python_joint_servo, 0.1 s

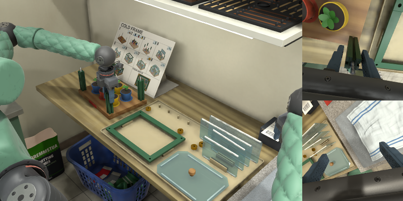R joints 112 80 -86 106 -80 93 -134, 679 -559 308, 31 14 -94, -27 -94 -23, 110. L joints 109 60 -104 126 99 -86 62, 615 261 105, 0 0 -100, -3 -100 0, 38. Torso joints 554. Base. Camera -43 -835 920, 53 64 -55, 77 -64 0
right.servo_j([1.962, 1.405, -1.509, 1.854, -1.398, 1.621, -2.347])
right.gripper.move(0.110)
left.servo_j([1.899, 1.055, -1.816, 2.197, 1.720, -1.506, 1.089])
left.gripper.move(0.038)
torso.move(0.554)
base.move(0.000, 0.000, 0.000)

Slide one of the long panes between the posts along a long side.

left.servo_j([1.903, 1.055, -1.811, 2.193, 1.727, -1.512, 1.087])
